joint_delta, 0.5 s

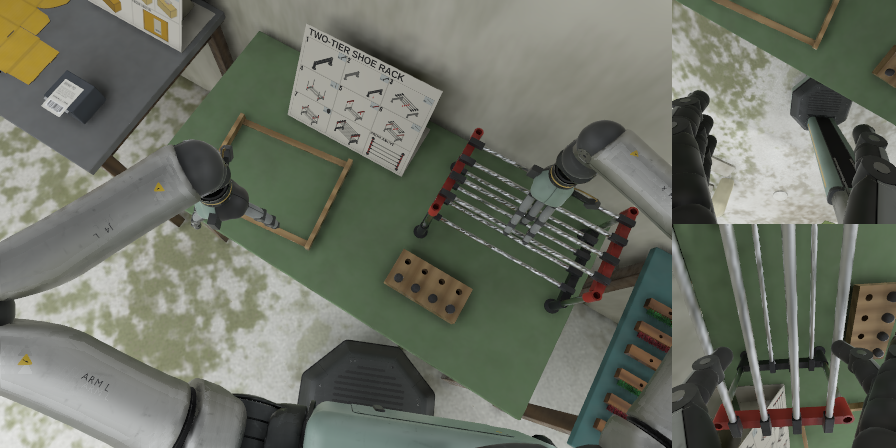R joints 101 35 -117 79 -72 13 -23, 608 -275 287, -1 -1 -100, -92 39 1, 93, tips 0 -58 145, 23 100 132, 0 52 146, -23 103 129. L joints -22 129 23 123 -66 27 -126, 429 362 444, -1 0 -100, 0 -100 0, 126, tips 0 76 145, 23 -74 147, 0 -74 147, -23 -74 147. Torso joints 900. Base. Camera 203 122 1260, 28 5 -96, 14 -99 -1

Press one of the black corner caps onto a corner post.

R504531533715492433680465t500515500i500503497m500478500r500499500 L500501500500500501500500 B500500500
